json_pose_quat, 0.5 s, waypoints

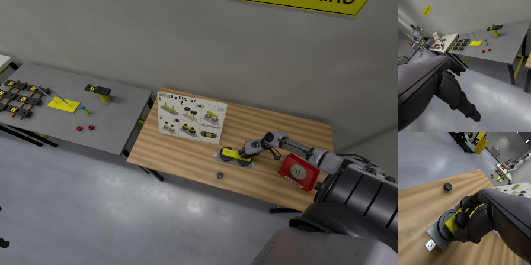R 231 -457 966, 0 -2 -100, 65 76 -1, 50, tips 15 14 124, 23 79 125, 5 79 125, -11 40 66, -27 38 60. L 592 425 1312, 0 0 -100, -100 0 0, 96, tips 15 12 123, 26 -105 124, 5 -106 125, -16 -106 122, -40 -102 103. Base. Camera 205 -43 1883, 32 -30 -90, -69 -73 0
{"right": {"position": [0.231, -0.457, 0.966], "rotation": [0.005, 0.349, 0.937, -0.006], "gripper": 0.050, "thumb": [0.015, 0.014, 0.124], "index": [0.023, 0.079, 0.125], "middle": [0.005, 0.079, 0.125], "ring": [-0.011, 0.040, 0.066], "little": [-0.027, 0.038, 0.060]}, "left": {"position": [0.592, 0.425, 1.312], "rotation": [0.000, -0.708, 0.707, 0.001], "gripper": 0.096, "thumb": [0.015, 0.012, 0.123], "index": [0.026, -0.105, 0.124], "middle": [0.005, -0.106, 0.125], "ring": [-0.016, -0.106, 0.122], "little": [-0.040, -0.102, 0.103]}, "base": [0.000, 0.000, 0.000]}

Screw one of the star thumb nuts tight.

{"right": {"position": [0.233, -0.456, 0.967], "rotation": [0.001, -0.223, 0.975, -0.002], "thumb": [0.015, 0.015, 0.124], "middle": [0.005, 0.080, 0.125], "little": [-0.027, 0.038, 0.059]}, "left": {"rotation": [0.000, -0.707, 0.707, 0.000]}}
